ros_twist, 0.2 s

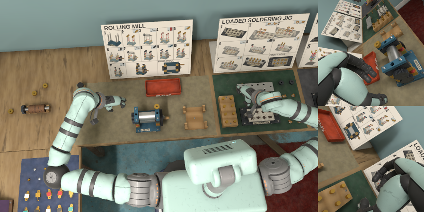R 413 -218 211, -1 -1 -100, 93 36 -1, 23, tips 13 15 90, 13 64 92, 5 37 62. L 414 323 213, 0 -1 -100, -34 94 -1, 34, tips 13 -16 105, 18 -63 105, 3 -62 105. Base. Camera 16 182 1364, 32 -3 -95, -9 -100 1

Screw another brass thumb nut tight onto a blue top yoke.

right_twist: {linear: {x: 0.000, y: 0.000, z: 0.000}, angular: {x: 0.00, y: 0.00, z: 0.00}}
right_gripper: {position: 0.023}
right_thumb: {thumb_x: 0.000, thumb_y: 0.000, thumb_z: 0.000}
right_index: {index_x: 0.000, index_y: 0.000, index_z: 0.000}
right_middle: {middle_x: 0.000, middle_y: 0.000, middle_z: 0.000}
left_twist: {linear: {x: 0.000, y: 0.000, z: 0.000}, angular: {x: 0.00, y: 0.00, z: 0.00}}
left_gripper: {position: 0.045}
left_thumb: {thumb_x: -0.001, thumb_y: 0.080, thumb_z: 0.005}
left_index: {index_x: -0.015, index_y: -0.081, index_z: 0.005}
left_middle: {middle_x: 0.005, middle_y: 0.091, middle_z: -0.081}
cmd_vel: {linear: {x: 0.000, y: 0.000}, angular: {z: 0.00}}
